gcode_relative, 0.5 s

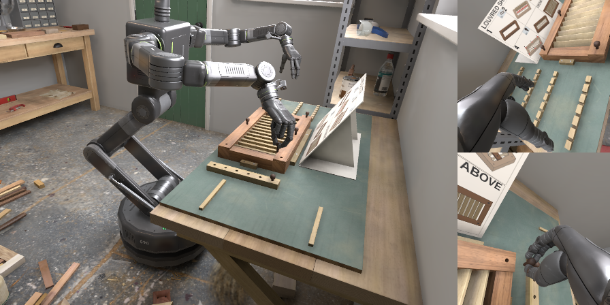R 593 -360 901, -4 -15 -99, 85 -52 5, 8, tips 15 33 124, 24 56 125, 6 57 125, -10 42 58, -22 41 52. L 547 339 964, 0 0 -100, -66 75 0, 96, tips 15 12 123, 24 -106 124, 6 -106 125, -10 -40 66, -22 -39 60. Base. Camera 642 -1271 1333, -20 86 -47, 97 26 5

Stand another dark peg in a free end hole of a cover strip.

T1 G91 G1 X9.1 Y18.1 Z-12.9 A-0.2 B-1.3 C6.5 S0.0
T1 M100 (thumb) -1.0 1.1 -0.8
T1 M100 (index) -0.1 -1.3 0.2
T1 M100 (ring) 0.0 1.1 -1.2
